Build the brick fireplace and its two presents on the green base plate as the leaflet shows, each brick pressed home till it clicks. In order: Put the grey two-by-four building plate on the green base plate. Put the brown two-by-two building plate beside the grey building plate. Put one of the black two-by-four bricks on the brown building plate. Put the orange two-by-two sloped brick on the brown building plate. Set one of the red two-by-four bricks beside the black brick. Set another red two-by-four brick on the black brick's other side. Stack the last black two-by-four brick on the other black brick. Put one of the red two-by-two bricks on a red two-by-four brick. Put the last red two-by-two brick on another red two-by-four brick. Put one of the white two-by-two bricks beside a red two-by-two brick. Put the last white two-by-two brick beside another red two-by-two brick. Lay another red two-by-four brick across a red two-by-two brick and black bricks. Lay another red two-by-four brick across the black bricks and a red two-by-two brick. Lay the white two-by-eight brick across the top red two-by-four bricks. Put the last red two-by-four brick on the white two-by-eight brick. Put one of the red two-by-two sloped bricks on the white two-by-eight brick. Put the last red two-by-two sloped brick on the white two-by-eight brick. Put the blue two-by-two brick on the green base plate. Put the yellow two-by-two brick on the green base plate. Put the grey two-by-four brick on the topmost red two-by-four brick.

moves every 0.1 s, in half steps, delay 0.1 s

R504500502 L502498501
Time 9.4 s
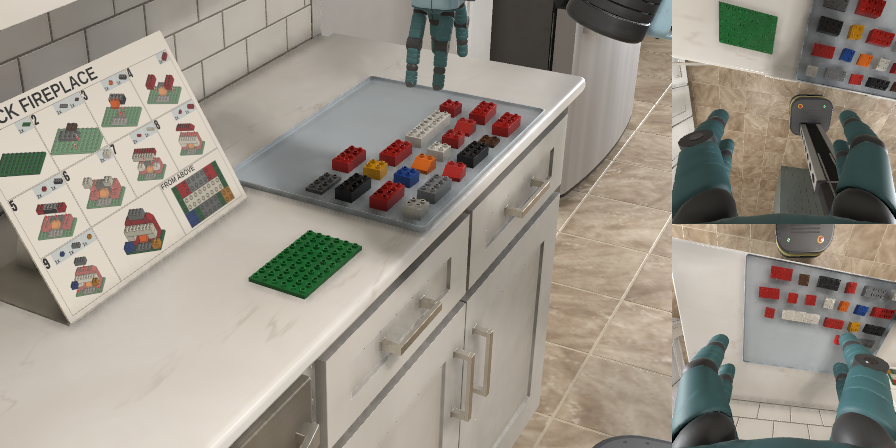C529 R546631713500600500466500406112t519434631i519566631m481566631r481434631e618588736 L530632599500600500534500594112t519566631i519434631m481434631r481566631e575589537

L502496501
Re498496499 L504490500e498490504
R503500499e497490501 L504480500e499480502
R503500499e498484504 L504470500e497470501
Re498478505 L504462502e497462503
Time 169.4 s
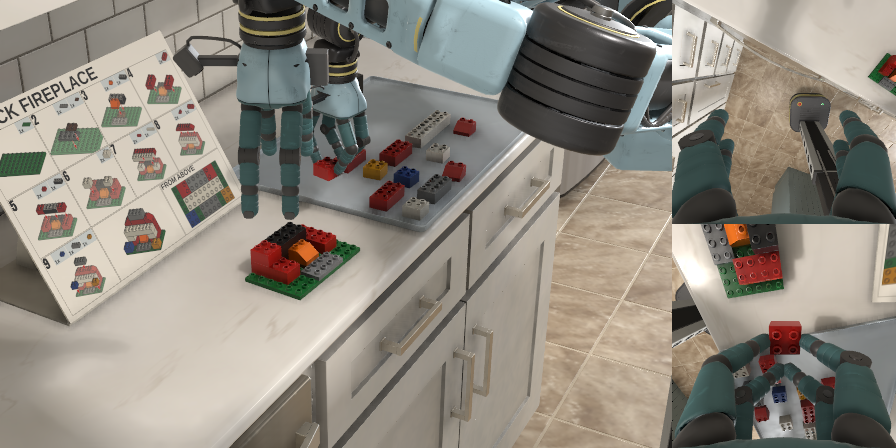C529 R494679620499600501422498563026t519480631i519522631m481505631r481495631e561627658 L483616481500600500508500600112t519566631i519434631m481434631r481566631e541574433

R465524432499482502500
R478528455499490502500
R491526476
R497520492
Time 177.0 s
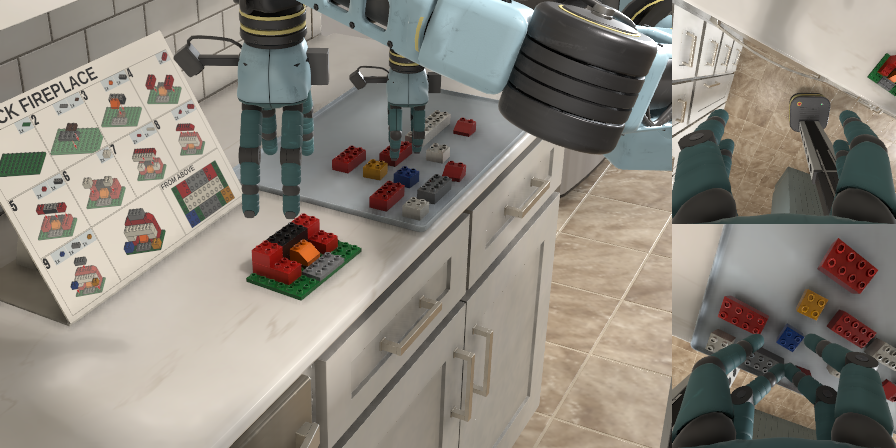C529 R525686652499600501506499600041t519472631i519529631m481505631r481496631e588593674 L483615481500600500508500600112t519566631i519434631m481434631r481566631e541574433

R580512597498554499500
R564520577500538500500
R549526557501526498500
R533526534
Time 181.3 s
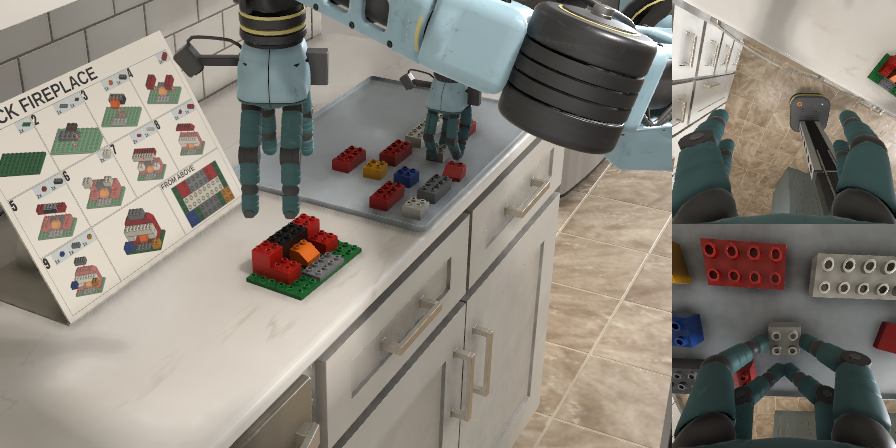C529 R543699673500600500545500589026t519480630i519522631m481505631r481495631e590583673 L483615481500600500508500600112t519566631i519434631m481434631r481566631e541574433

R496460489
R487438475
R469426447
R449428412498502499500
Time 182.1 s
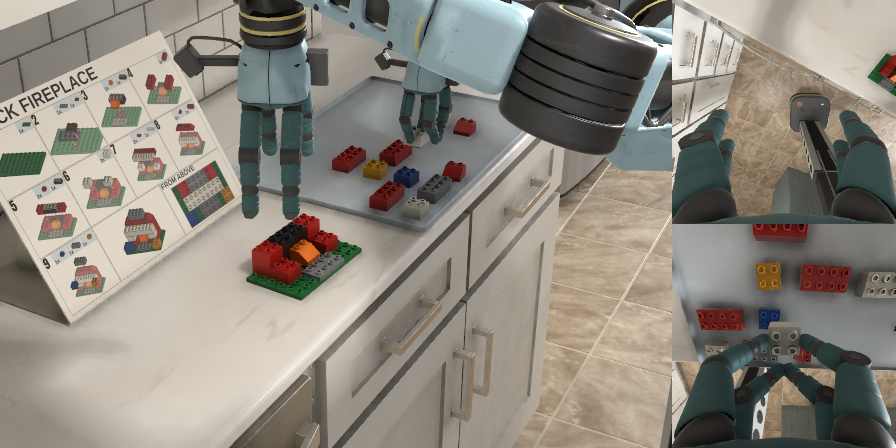C529 R530682651501600500546500589026t519480630i519522631m481505631r481495631e589581672 L483616481500600500508500600112t519566631i519434631m481434631r481566631e541574434

R417480362499506502500e451718476
R416484360499506502500
R413488356499506502500
R412492354
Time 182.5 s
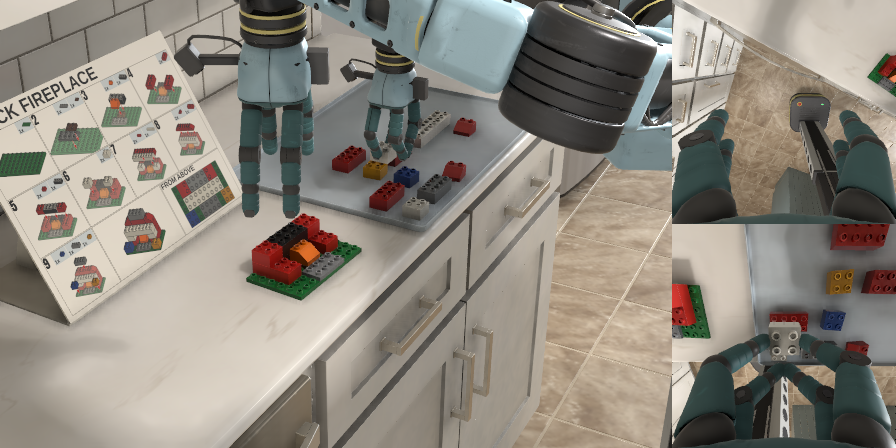C529 R516679628500600499549500587026t519480630i519522631m481505631r481495631e582614670 L483615482500600500508500600112t519566631i519434631m481434631r481566631e541574434

R414494353
R416496353502502501500
R417498356501504503500e377536393
R418502359e384516392
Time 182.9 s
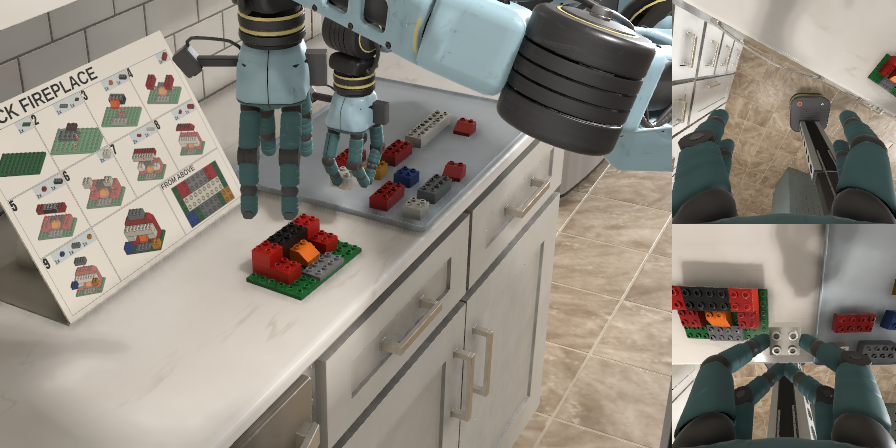C529 R500678604501600500550500586026t519480630i519522631m481505631r481495631e562634654 L483616481500600500508500600112t519566631i519434631m481434631r481566631e541574433

R423506367
R431512380499502502500
R443518401
R456526421
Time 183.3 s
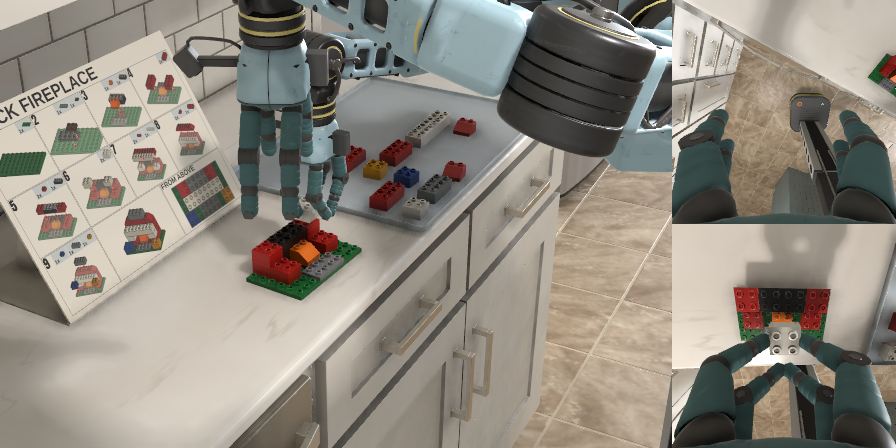C529 R487680582501600500552499585026t519480630i519522631m481505631r481495631e544636636 L483616481500600500508500600112t519566631i519434631m481434631r481566631e541574433

R473530448
R485530474
R495524491
hold
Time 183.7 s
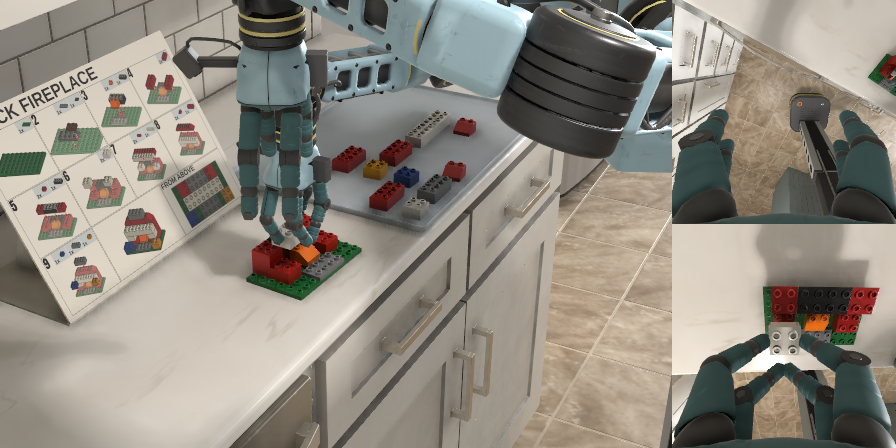C529 R482684573501600500552499585026t519480630i519522631m481505631r481495631e538636625 L483616481500600500508500600112t519566631i519434631m481434631r481566631e541574433

hold
R504502502499500502500
hold
hold
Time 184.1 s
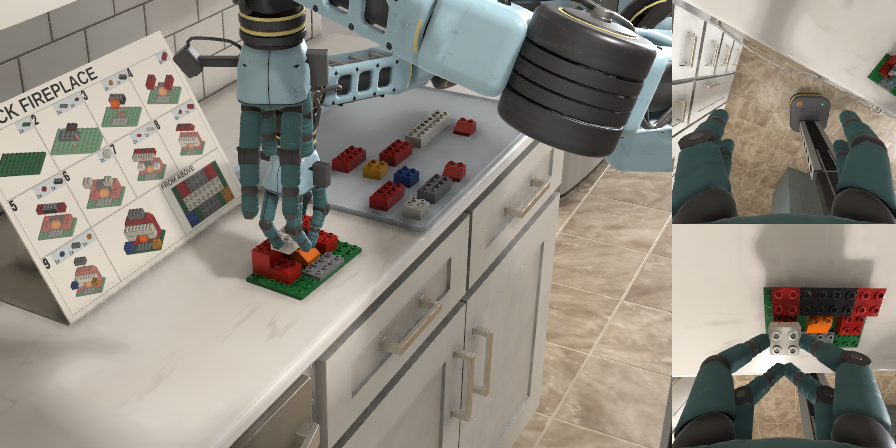C529 R481686573500600500552500585026t519480630i519522631m481505631r481495631e538637625 L483616481500600500508500600112t519566631i519434631m481434631r481566631e541574433

R502504501t499513495i500478491m500478487r500522487
R501510503501502498500t499522491i500466483m500468477r500532477
R501522503t500525489i500461479m500464472r500536472
R501530503t500525488i500461478m500463471
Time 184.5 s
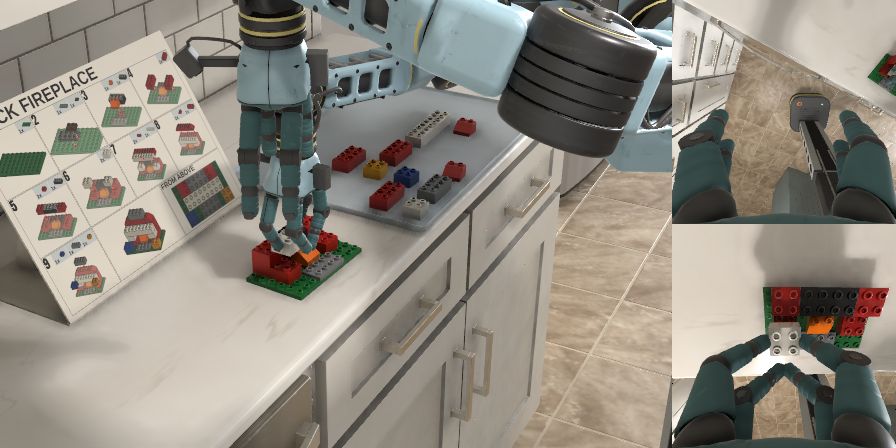C529 R481687573500600500553500585025t518480630i519522631m481505631r481495631e538637625 L483616481500600500508500600112t519566631i519434631m481434631r481566631e541574433

R504530502
R504522502
R504512502
hold
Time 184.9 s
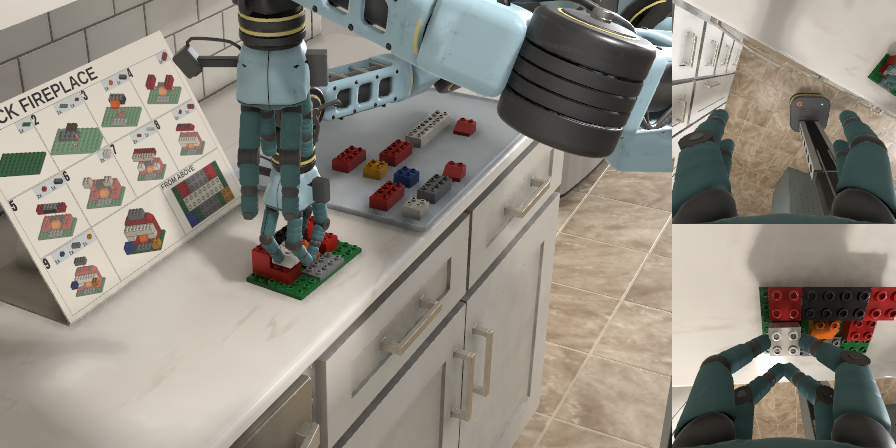C529 R481692573501600500553499585025t518481630i519521631m481505631r481495631e539638624 L483616481500600500508500600112t519566631i519434631m481434631r481566631e541574433

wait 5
R503500503
R502500505
hold
hold
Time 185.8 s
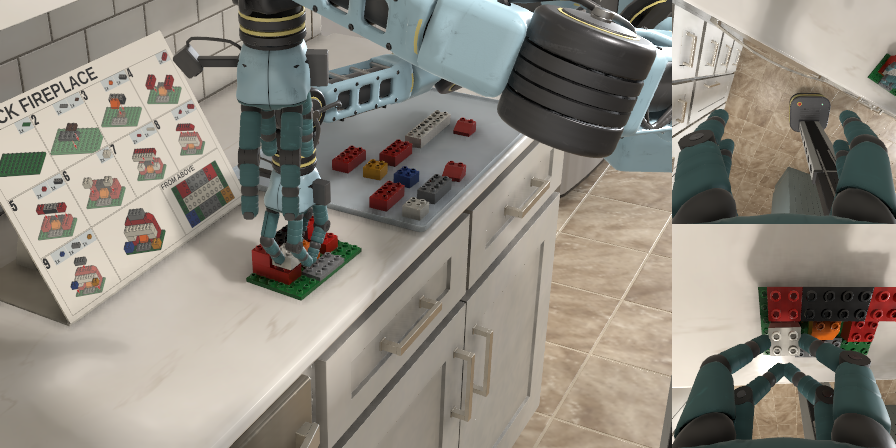C529 R481692573500600500553499585025t518481630i519521631m481505631r481495631e539638624 L483616481500600500508500600112t519566631i519434631m481434631r481566631e541574433

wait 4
R499498502502502501500
R497500501505504502500
R497502501
R499506502t500524489i499461477r500536471
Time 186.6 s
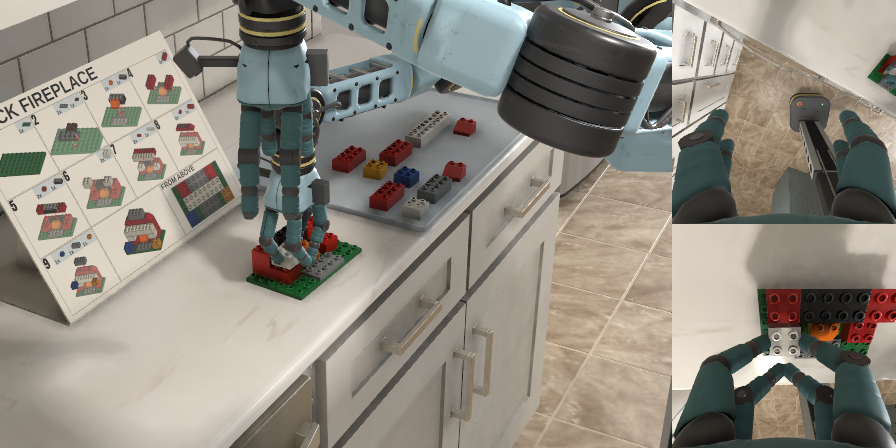C529 R481692574500600501554499584025t518481630i519521631m481505631r481495631e539638624 L483616481500600500508500600112t519566631i519434631m481434631r481566631e541574433

hold
R503502503
R507500505
Ri499461477
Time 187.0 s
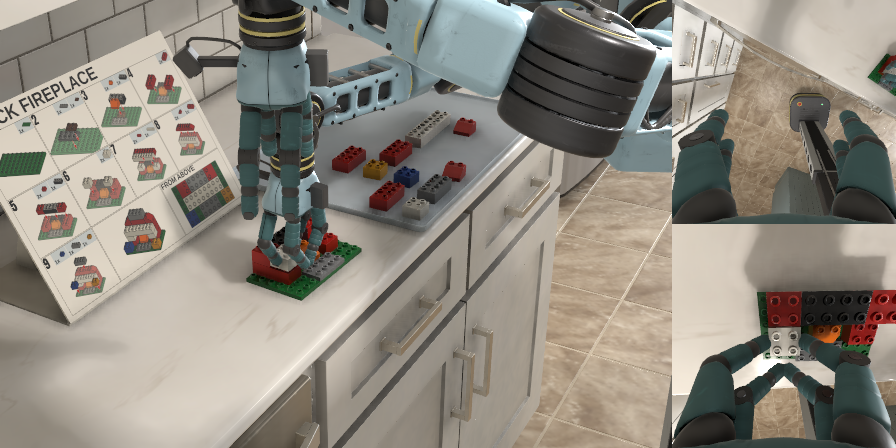C529 R481693574500600503554498584025t518480630i519521630m481505631r481495631e539638623 L483616481500600500508500600112t519566631i519434631m481434631r481566631e541574433

R504500500i499461477
R500500496i499461477
R497500497i499461477
R495500502i498461477
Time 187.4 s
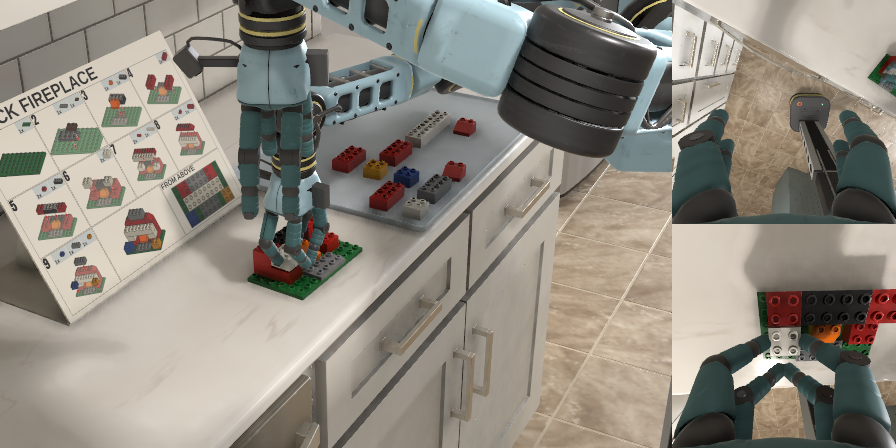C529 R481693574500600503554498584025t518481630i519521631m481505631r481495631e539638623 L483616481500600500508500600112t519566631i519434631m481434631r481566631e541574433

R500502504i498461477
R504506506i498461477
R507516505i498461477
R505526502i498461477
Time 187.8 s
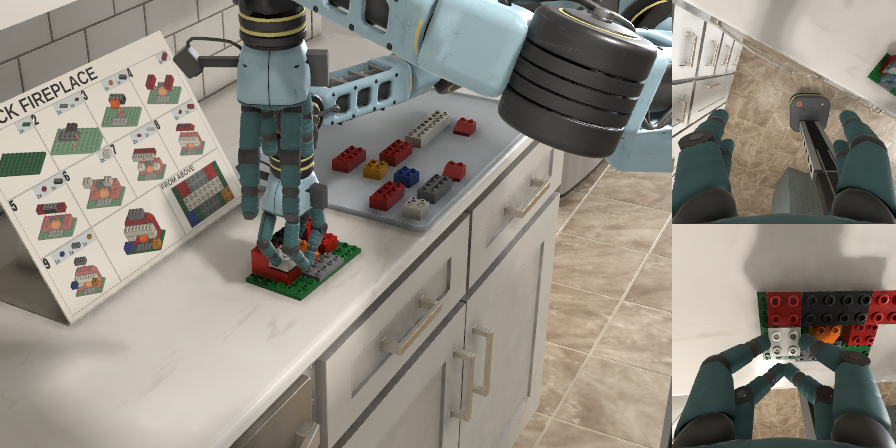C529 R480693574499600503554498584025t518480630i519521630m481505631r481495631e538638623 L483616481500600500508500600112t519566631i519434631m481434631r481566631e541574433

Ri498461477
Ri498462477
R504508502i500462479
R504500502
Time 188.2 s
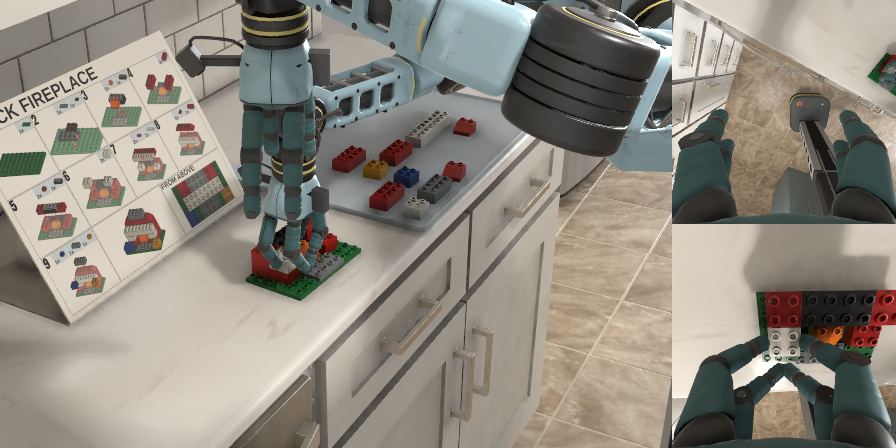C529 R480694574498600503554498584024t518480630i519521630m481505631r481495631e539638623 L483615481500600500508500600112t519566631i519434631m481434631r481566631e541574433

R504498502
hold
hold
hold
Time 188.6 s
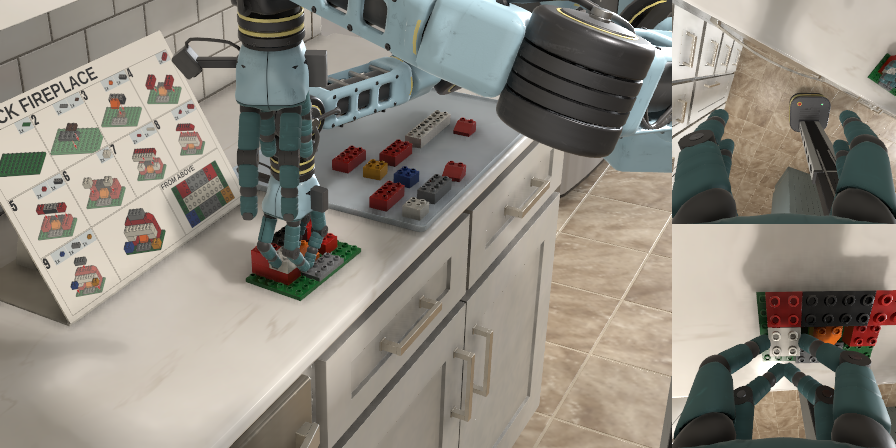C529 R480694574499600503554498584025t518480630i519521630m481505631r481495631e539638623 L483616481500600500508500600112t519566631i519434631m481434631r481566631e541574433

Rt500491500i500500498
Rt500485500i500510500
Rt500483499
Rt500489499i500511500
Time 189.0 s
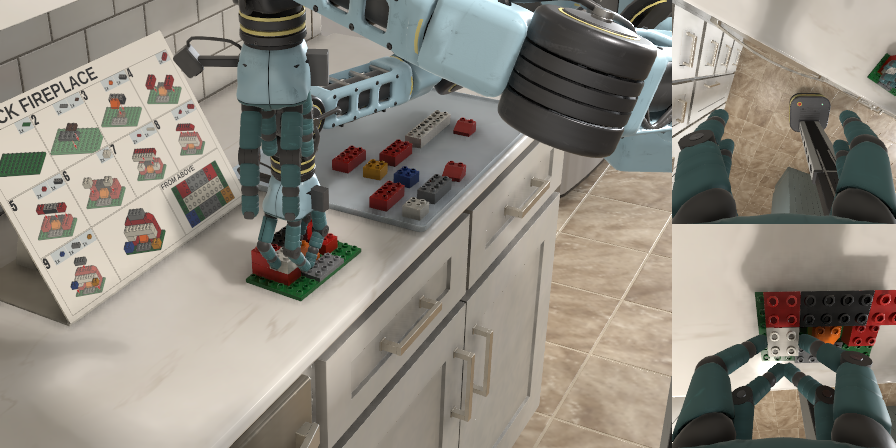C529 R481694574499600503554498584032t518474630i519522629m481505631r481495631e539638623 L483616481500600500508500600112t519566631i519434631m481434631r481566631e541574433

Rt500501501i500504501
Rt500507502i500500501
Ri500497501
R503500503t500505500i500497501
